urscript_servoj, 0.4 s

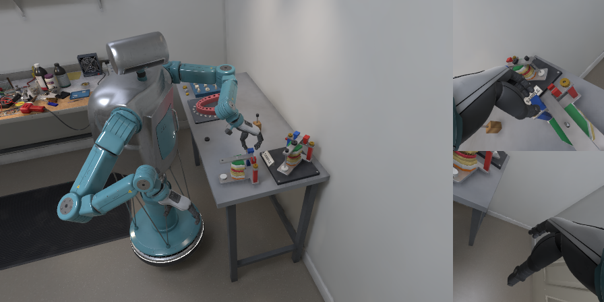R joints -26 47 44 144 58 -86 18, 318 -395 112, -9 0 -100, 100 0 -9, 96, tips 15 -12 123, 21 106 124, 4 106 125. L joints 97 7 -91 93 51 -97 102, 531 -13 153, 0 0 -100, -95 -30 0, 30, tips 15 -24 124, 24 -69 125, 7 -69 125. Torso joints 270. Base. Camera 621 -992 963, -15 75 -65, 98 17 -4
servoj([-0.4568, 0.8243, 0.7595, 2.5087, 1.0056, -1.5039, 0.3217]) # right
rq_move(0) # right
set_thumb([0.015, -0.012, 0.123]) # right
set_index([0.021, 0.106, 0.124]) # right
set_middle([0.004, 0.106, 0.125]) # right
servoj([1.6879, 0.1164, -1.5907, 1.6185, 0.8976, -1.6886, 1.7750]) # left
rq_move(175) # left
set_thumb([0.015, -0.024, 0.124]) # left
set_index([0.024, -0.069, 0.125]) # left
set_middle([0.007, -0.069, 0.125]) # left
set_torso([0.270])
set_base([0.000, 0.000, 0.0000])

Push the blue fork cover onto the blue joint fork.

servoj([1.6830, 0.1098, -1.5922, 1.6270, 0.8940, -1.6966, 1.7881]) # left
rq_move(201) # left
set_thumb([0.015, -0.028, 0.124]) # left
set_index([0.024, -0.063, 0.125]) # left
set_middle([0.007, -0.063, 0.125]) # left
